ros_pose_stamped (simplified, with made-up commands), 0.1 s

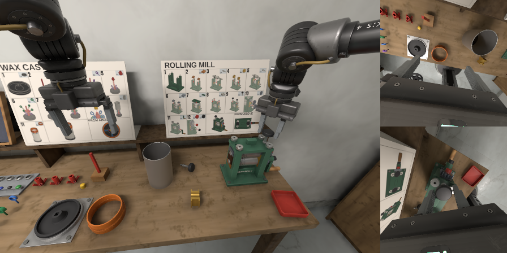R 534 -329 217, 0 0 -100, -77 -63 0, 44. L 486 227 293, 0 0 -100, 0 -100 0, 110. Base. Camera 140 -9 497, 85 -8 -52, -10 -100 0
right_pose: {position: {x: 0.5345, y: -0.3288, z: 0.2172}, orientation: {x: 0.904, y: -0.427, z: 0.001, w: 0.002}}
right_gripper: {position: 0.0443}
left_pose: {position: {x: 0.4858, y: 0.2266, z: 0.2929}, orientation: {x: 1.000, y: 0.000, z: 0.000, w: 0.000}}
left_gripper: {position: 0.1100}
base: {forward: 0.0000, left: 0.0000, turn_left: 0.000}

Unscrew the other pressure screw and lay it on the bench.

right_pose: {position: {x: 0.5346, y: -0.3288, z: 0.2171}, orientation: {x: 0.900, y: -0.436, z: 0.001, w: 0.002}}
right_gripper: {position: 0.0498}
left_pose: {position: {x: 0.4859, y: 0.2267, z: 0.2929}, orientation: {x: 1.000, y: 0.000, z: 0.000, w: 0.000}}
